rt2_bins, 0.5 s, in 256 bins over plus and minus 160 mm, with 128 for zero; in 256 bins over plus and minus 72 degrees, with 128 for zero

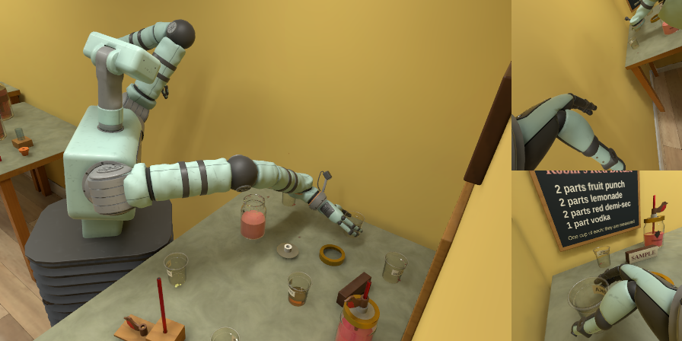R 743 -165 46, 84 -2 -54, -3 -100 0, 67, tips 13 -2 105, 18 78 106, 3 78 105. L 131 435 260, 0 0 -100, -100 0 0, 81, tips 13 10 103, 18 -89 104, 3 -89 105. Camera 240 -990 759, 19 84 -51, 98 -19 5

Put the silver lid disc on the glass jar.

0 128 128 128 128 128 128 8 128 129 129 128 130 128 128 128 128 128 128 128 128 128 128 0 128 128 128 128 128 128 128 128 128
